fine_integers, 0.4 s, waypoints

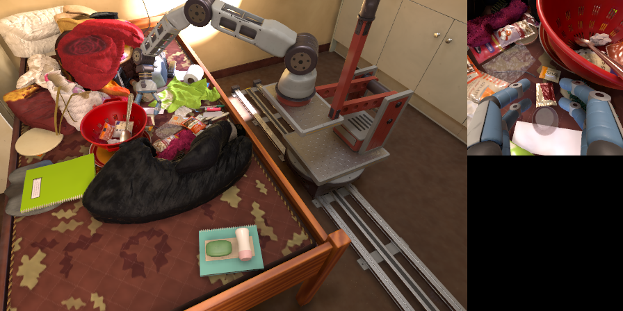R 933 -274 654, 21 57 -79, 96 -26 7, 46, tips 19 -31 147, 18 31 147, -18 31 147, -18 -32 146. Base. Camera 974 846 1504, -26 -62 -74, -92 40 -1
93329,-27400,65420,-21222,-16625,-7802,4586,1857,-3073,14680,1842,3113,14669,-1842,3110,14659,-1842,-3164,14625,0,0,0

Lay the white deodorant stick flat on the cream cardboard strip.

88142,-28916,75040,-23456,-16547,-8186,4622,1858,-3133,14675,1842,3036,14661,-1842,3082,14656,-1842,-3174,14660,-1,12,1
